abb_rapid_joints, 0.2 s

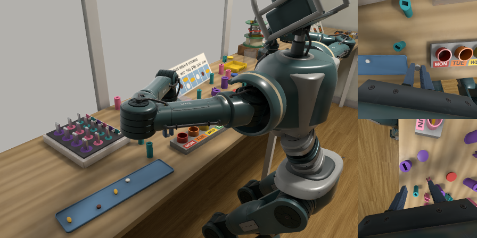R joints 86 97 -76 125 -84 98 -81, 301 -415 152, 0 0 -100, 94 34 0, 54. L joints 102 67 -102 130 -87 86 44, 342 248 106, 0 0 -100, -33 -94 0, 15. Torso joints 314. Base. Camera -292 900 685, 58 -65 -50, -74 -67 0
T_ROB_R: MoveAbsJ [85.8,97.1,-75.5,125.2,-83.6,98.3,-81.3], vmax, fine, tool0;
T_ROB_R: g_MoveTo 53.9;
T_ROB_L: MoveAbsJ [101.7,66.6,-101.9,130.1,-86.9,86.2,43.7], vmax, fine, tool0;
T_ROB_L: g_MoveTo 14.9;
Set_torso [313.6];
Set_base [0.0,0.0,0.0];

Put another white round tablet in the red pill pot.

T_ROB_L: MoveAbsJ [99.9,55.9,-100.4,129.1,-87.1,84.7,53.0], vmax, fine, tool0;
T_ROB_L: g_MoveTo 9.5;
Set_base [0.1,-0.1,0.0];
